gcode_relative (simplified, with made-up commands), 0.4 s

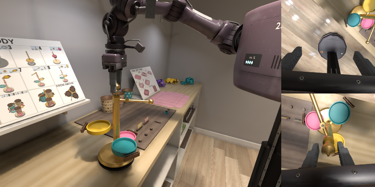R 581 -116 306, 0 0 -100, 31 95 0, 38. L 499 118 520, 0 0 -100, 0 -100 0, 110. Base. Camera 557 398 443, -12 -95 -29, -99 12 4

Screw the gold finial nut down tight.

T1 G91 G1 X-0.5 Y0.2 Z1.5 A0.0 B0.1 C21.9 S38.2
T2 G91 G1 X-0.5 Y-0.1 Z0.2
